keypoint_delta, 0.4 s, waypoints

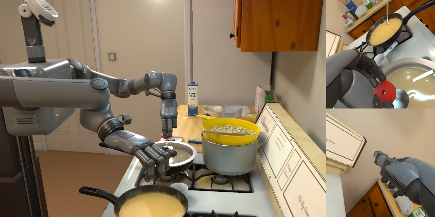R -40 343 600, 30 91 -27, 68 -41 -61, 0, tips 66 95 79, 27 81 104, 6 85 110, -16 79 105. L 1 424 1108, 0 100 0, -7 0 100, 37, tips 17 -20 124, 26 -73 125, 6 -72 125, -14 -42 56. Base. Camera 1507, -1 28 96, 100 3 0

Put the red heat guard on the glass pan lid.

R500500500t500500500i500500500m500500500r500500500 L500524500501500486499500515t501490499i500505499m500505499r500500500
